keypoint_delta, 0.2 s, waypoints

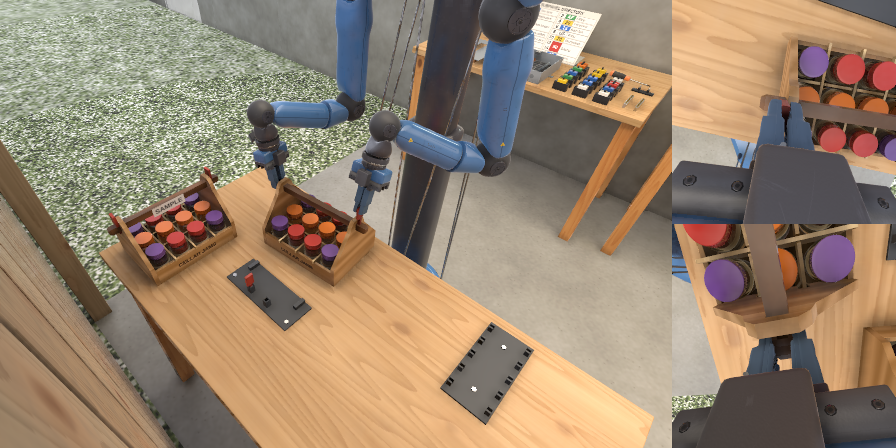R -169 766 984, 14 98 -10, -62 1 -78, 17. L 74 704 797, -22 94 -26, -78 -1 62, 7. Base. Camera 1759, 1 69 72, 100 -1 0

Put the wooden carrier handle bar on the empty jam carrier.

R499500500491500486512500513 L500514500505500496495500504 B500500500
